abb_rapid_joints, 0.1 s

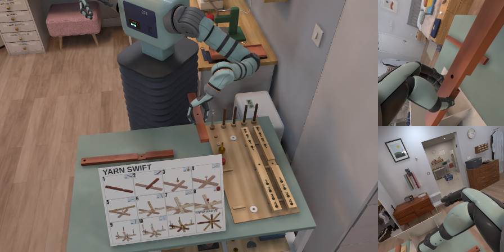R joints 102 56 -50 129 -134 68 -62, 342 73 595, -2 91 -42, 100 4 4, 81, tips 13 -10 103, 18 89 104, 3 90 105. L joints -24 54 41 124 105 -89 -24, 305 484 246, 27 29 -92, -70 71 2, 26, tips 13 -20 105, 20 -59 106, 5 -58 105. Torso joints 350. Base. Camera 1092 1012 1185, -56 -41 -72, -59 81 -1
T_ROB_R: MoveAbsJ [102.3,55.5,-50.5,128.7,-134.4,67.9,-62.1], vmax, fine, tool0;
T_ROB_R: g_MoveTo 80.6;
T_ROB_R: Set_thumb [12.6,-10.3,103.3];
T_ROB_R: Set_index [17.8,89.0,104.3];
T_ROB_R: Set_middle [3.4,89.6,105.3];
T_ROB_L: MoveAbsJ [-23.8,53.9,40.9,123.5,105.3,-89.1,-24.2], vmax, fine, tool0;
T_ROB_L: g_MoveTo 26.2;
T_ROB_L: Set_thumb [13.0,-19.9,104.5];
T_ROB_L: Set_index [19.8,-58.8,105.5];
T_ROB_L: Set_middle [4.9,-58.5,105.3];
Set_torso [350.3];
Set_base [0.0,0.0,0.0];

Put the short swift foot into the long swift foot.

T_ROB_R: MoveAbsJ [102.3,55.6,-50.4,128.7,-134.3,67.8,-62.2], vmax, fine, tool0;
T_ROB_L: MoveAbsJ [-17.9,54.0,30.4,125.2,97.3,-85.9,-19.3], vmax, fine, tool0;
T_ROB_L: g_MoveTo 11.5;
T_ROB_L: Set_thumb [15.0,-45.7,95.5];
T_ROB_L: Set_index [18.5,-46.2,102.3];
T_ROB_L: Set_middle [4.5,-44.9,100.4];
